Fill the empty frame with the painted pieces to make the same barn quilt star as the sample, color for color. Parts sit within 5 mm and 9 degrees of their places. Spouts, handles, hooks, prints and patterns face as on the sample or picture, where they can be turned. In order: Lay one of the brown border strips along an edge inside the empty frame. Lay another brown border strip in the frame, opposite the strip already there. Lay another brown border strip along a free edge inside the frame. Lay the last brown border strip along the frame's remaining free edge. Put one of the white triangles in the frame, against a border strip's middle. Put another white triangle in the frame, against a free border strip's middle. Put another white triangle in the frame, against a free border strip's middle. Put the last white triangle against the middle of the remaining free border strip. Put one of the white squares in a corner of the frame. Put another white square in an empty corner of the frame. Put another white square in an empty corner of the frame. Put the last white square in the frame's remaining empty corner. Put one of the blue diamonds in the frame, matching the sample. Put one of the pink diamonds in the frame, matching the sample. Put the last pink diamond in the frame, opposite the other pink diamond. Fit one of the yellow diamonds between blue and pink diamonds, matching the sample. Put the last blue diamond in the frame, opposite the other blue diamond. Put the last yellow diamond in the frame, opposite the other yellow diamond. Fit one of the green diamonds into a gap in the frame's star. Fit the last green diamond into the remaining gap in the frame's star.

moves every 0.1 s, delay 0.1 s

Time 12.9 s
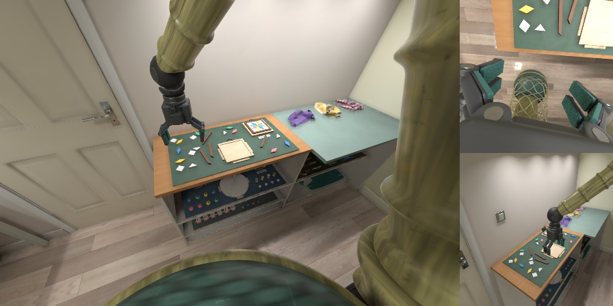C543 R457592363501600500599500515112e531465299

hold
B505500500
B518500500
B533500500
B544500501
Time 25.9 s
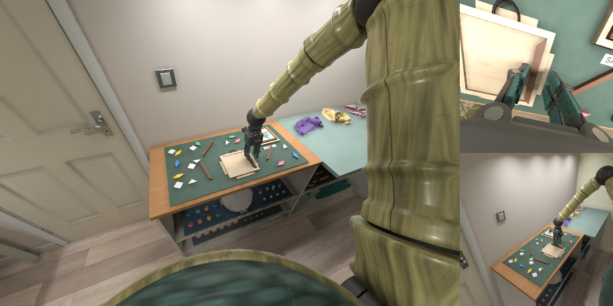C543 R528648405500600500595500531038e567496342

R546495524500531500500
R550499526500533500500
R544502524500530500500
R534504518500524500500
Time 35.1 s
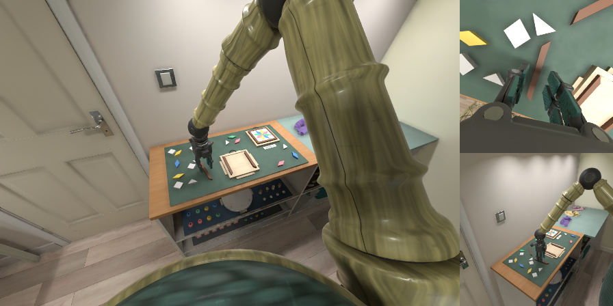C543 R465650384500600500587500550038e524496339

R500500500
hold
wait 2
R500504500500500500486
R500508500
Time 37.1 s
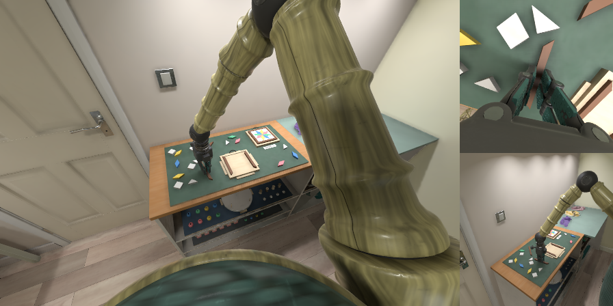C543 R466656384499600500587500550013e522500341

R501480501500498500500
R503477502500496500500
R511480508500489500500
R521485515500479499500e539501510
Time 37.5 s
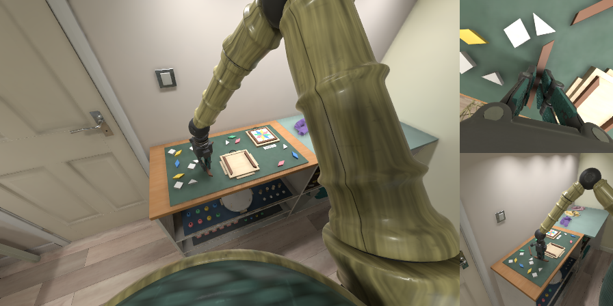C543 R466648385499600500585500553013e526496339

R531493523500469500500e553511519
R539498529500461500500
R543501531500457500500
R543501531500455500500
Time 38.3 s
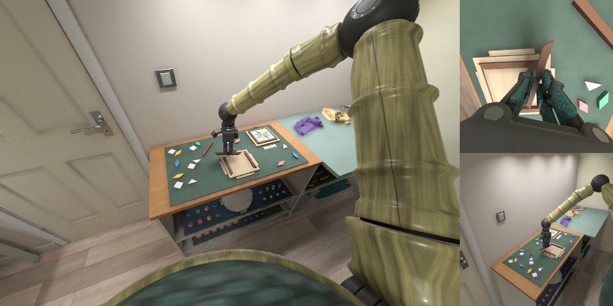C543 R497644408500600500490500599013e573511352

R513507510500485500500
R505508504501494499500
R500507501501498499500
R499505499
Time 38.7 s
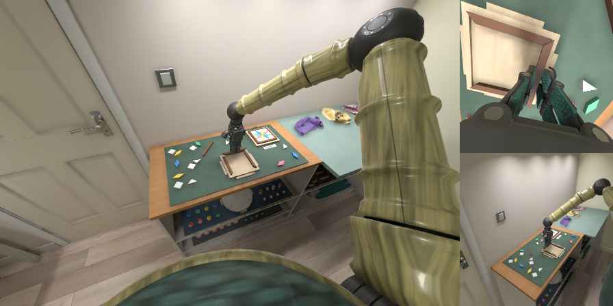C543 R504647413500600500465500594013e581517354

hold
hold
hold
hold
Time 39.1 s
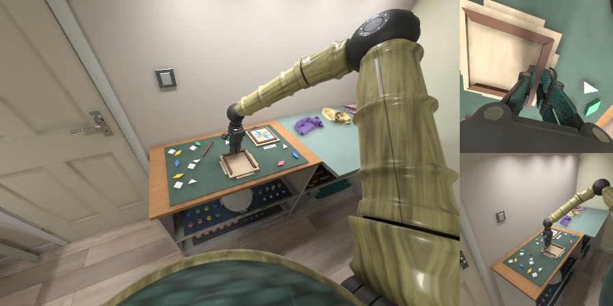C543 R504649413500600500464500593013e580518354

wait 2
R499501500
R498502501500500501500
R498503502
R500503501
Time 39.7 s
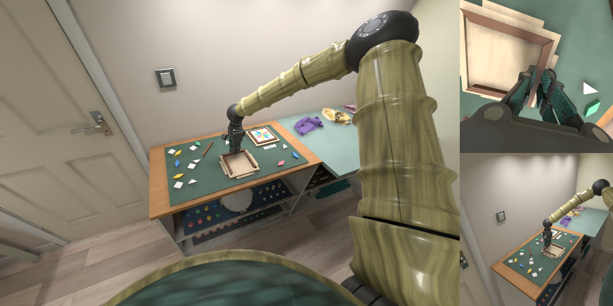C543 R504649414499600500464500593013e580518355

R500503500500500499500
R500502499501500498500
R500502499501500497500
R500502499
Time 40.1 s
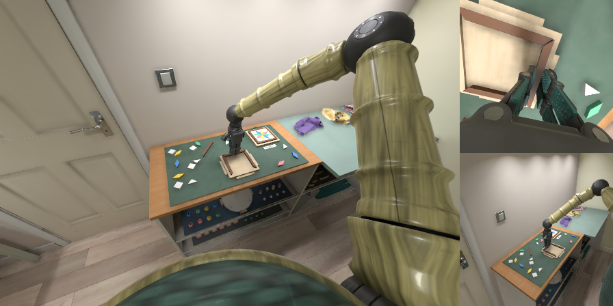C543 R504651413501600501464500593013e579518355

R500502499
R499501499
R499501499500500501500
R499502500499500502500
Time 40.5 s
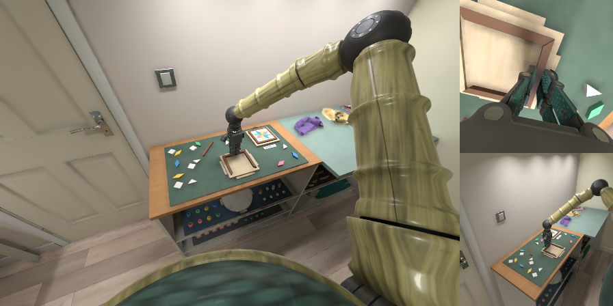C543 R504652413502600501464500593013e577518355

R500502501499500503500
R500502502
R500501501
hold
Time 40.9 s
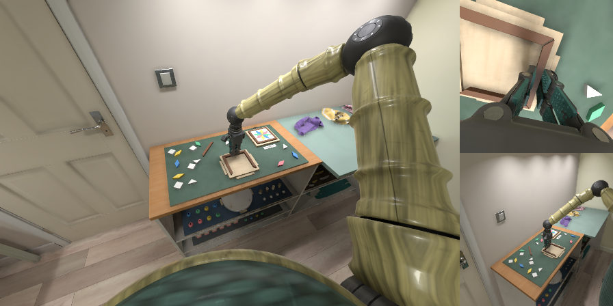C543 R504653414499600500464500593013e579520356

R499500500500500500510
R500500500500500500508
hold
hold
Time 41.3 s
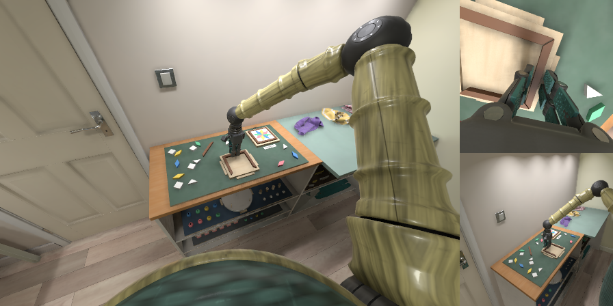C543 R504653414499600500464500593021e579520356

hold
hold
R500495500500500500517
R498491500500499500500
R493486502500496500500
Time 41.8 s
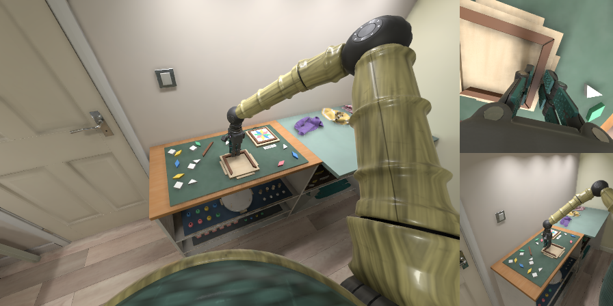C543 R504652414499600500464500593026e580520356

R485485506500491500500e496502502
R469489512500481499500e486511509
R454495517500472499500e473520516
R442499522500465500500e464526519
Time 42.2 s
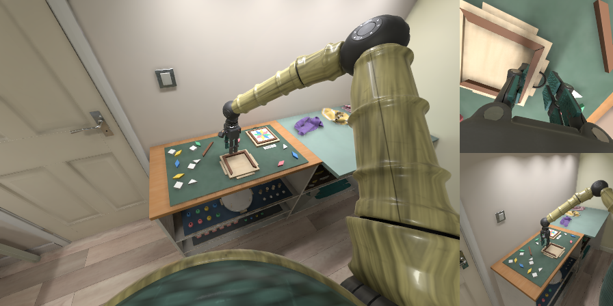C543 R496646417500600500450500586038e577521357

R438500523501462500500e459530519
R445502520501466500500
R455504517501472500500
R471506511501482501500
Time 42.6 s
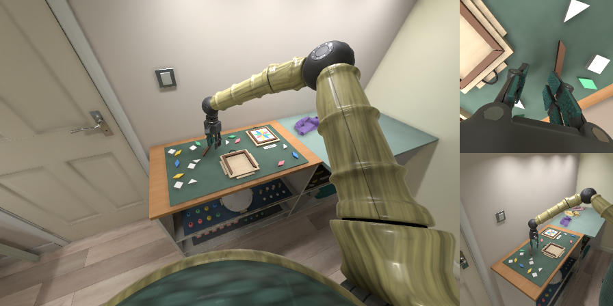C543 R472646426500600499413501549038e560533365

R486507505501491501500
R496506502
R499505501
R500503500500500500500
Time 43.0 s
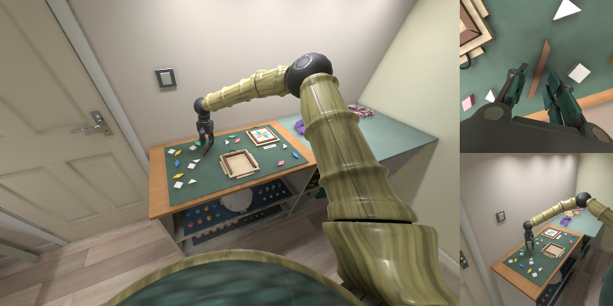C543 R463649429500600500406500533038e553538367

hold
hold
R500500500
hold
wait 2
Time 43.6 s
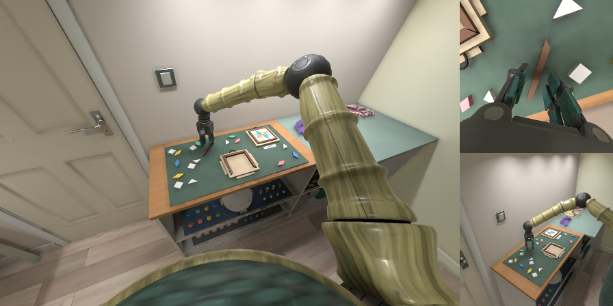C543 R463650429500600500406500533038e553539367

R499504499500500500486
R498508500
R498511500
R498511500
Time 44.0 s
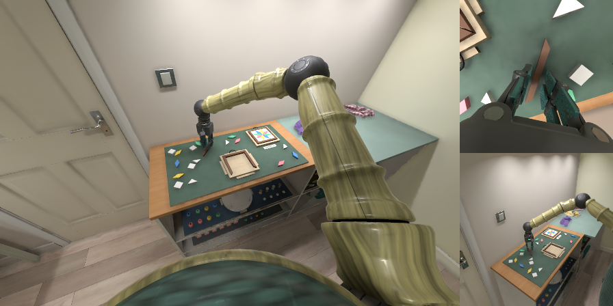C543 R463652429500600500406500533024e552540368

R499508500
R500505500
hold
R500501499
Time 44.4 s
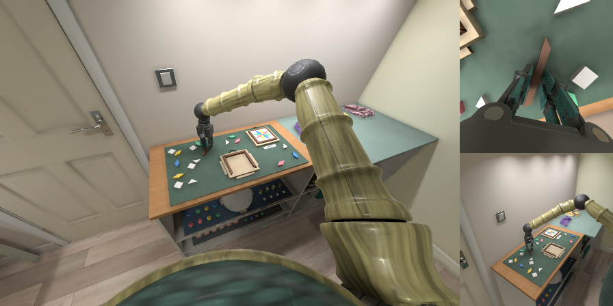C543 R463656429500600500406500533024e551542368

R500500499500500500485
Re503503501
hold
R500500500
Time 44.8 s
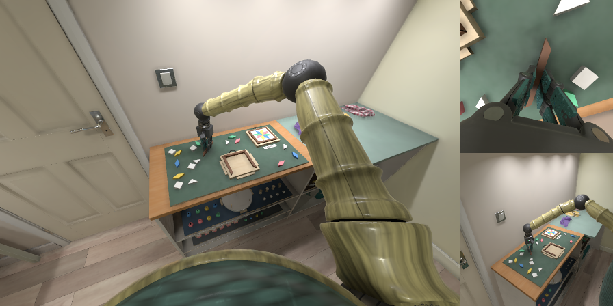C543 R463656429500600500406500533013e552542368

hold
hold
R500495500
R500489500
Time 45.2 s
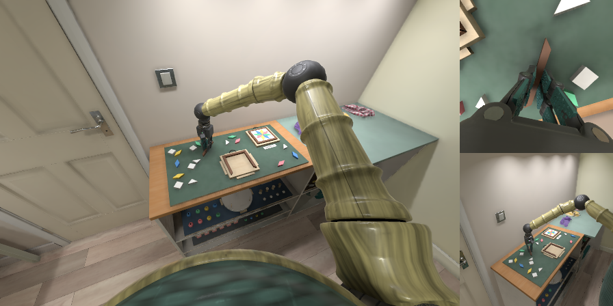C543 R463655429500600500406500533013e552543368

R500481499
R503477497500501500500
R510478490500505500500
R520484482500510500500
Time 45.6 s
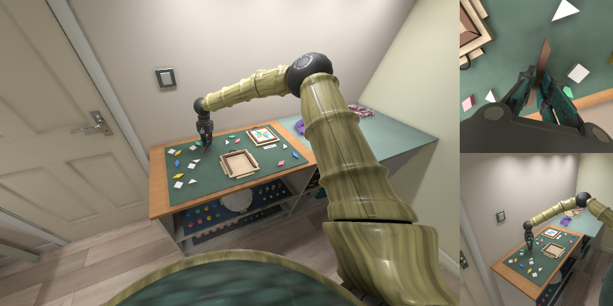C543 R464647428500600500406500534013e553538367

R532490472500515500500e532474488
R541496463499520500500e539473485
R547499459499522500500e540470481
R549500457499523500500e539469478
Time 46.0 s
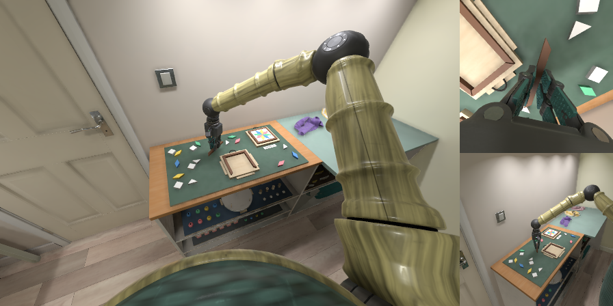C543 R479644415500600501418499557013e566526361

R549500456499524500500e536470477
R549500456499524500500e534471475
R548500457499523499500e532473474
R545501460499521499500
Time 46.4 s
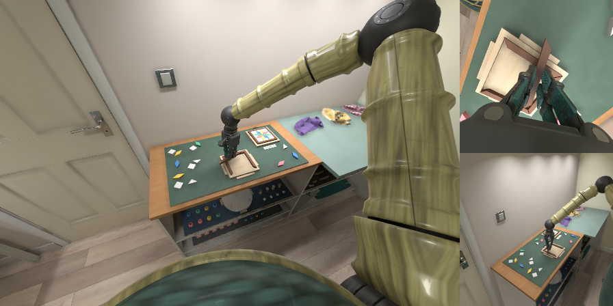C543 R500644396499600501443499582013e582513351

R536503468499517499500
R526506478499513499500
R514508488499507499500
R505508495
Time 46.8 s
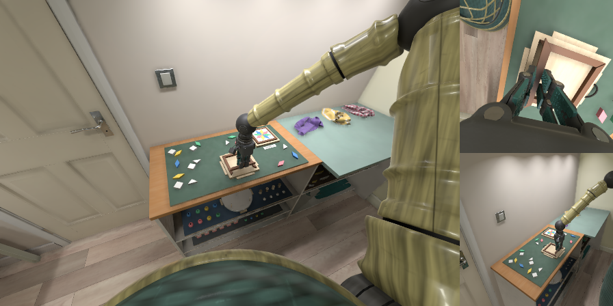C543 R515646384500600500463500593013e591505342

R501507499500501500500
R500505500
R500502500500500500500
hold
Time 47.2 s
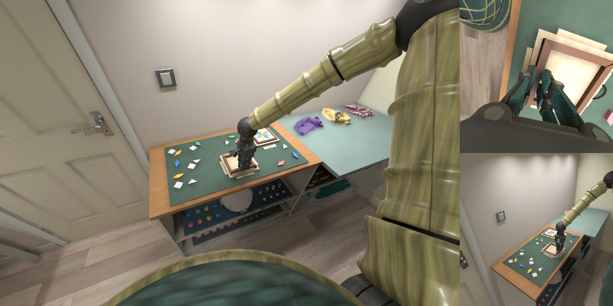C543 R515649383500600500464500593013e591505343

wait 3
R500501499
R501502498500500499500
R501502498
R500503499
